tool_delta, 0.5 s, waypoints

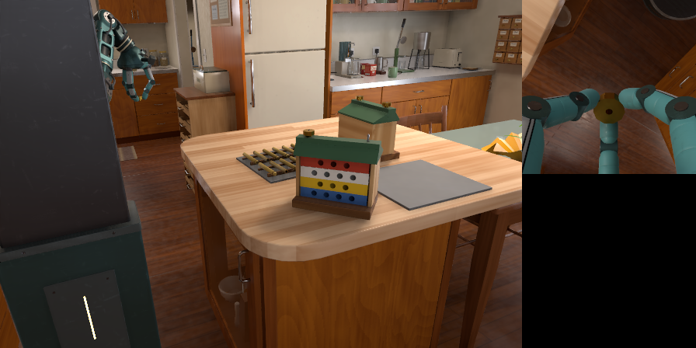R -424 205 1272, 0 100 1, -88 0 -47, 23, tips 0 -19 151, 17 10 151, -17 10 151. Base. Camera 1377, -1 37 93, 100 3 0

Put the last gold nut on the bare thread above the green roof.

R499498500500500500485t499512494i482495491m520487488 B540496379
